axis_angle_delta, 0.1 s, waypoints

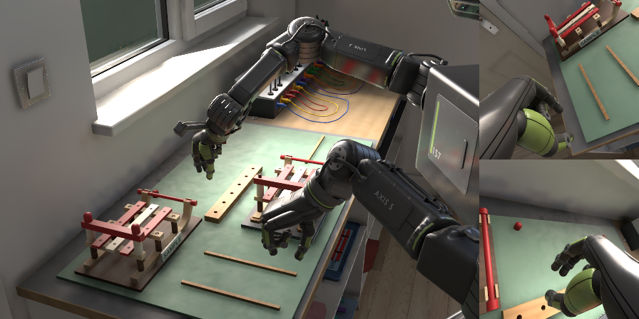R 559 -326 118, 0 -1 -100, 33 -94 0, 28, tips 15 25 124, 23 69 125, 6 68 125, -10 40 66, -21 39 60. L 442 119 186, 0 0 -100, -91 41 0, 17, tips 15 -24 124, 15 -70 126, 6 -44 74, -10 -40 66, -21 -40 59. Base. Camera 602 870 763, -10 -88 -46, -99 12 -2

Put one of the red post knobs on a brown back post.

right position: 4.3 -2.5 -2.2; rotation: 0.01 -0.03 1.00 12.9; gripper: 2.8; thumb: 0.0 0.0 0.0; index: 0.0 0.0 0.0; middle: 0.0 0.0 0.0; ring: 0.0 0.0 0.0; little: -0.1 0.0 -0.1
left position: 0.0 0.0 0.0; rotation: 0.75 0.66 -0.09 0.1; gripper: 1.8; thumb: 0.0 0.0 0.0; index: 0.0 0.0 0.0; middle: 0.0 0.0 0.0; ring: 0.0 -0.1 0.0; little: 0.0 0.0 0.0
base: 0.0 0.0 0.0
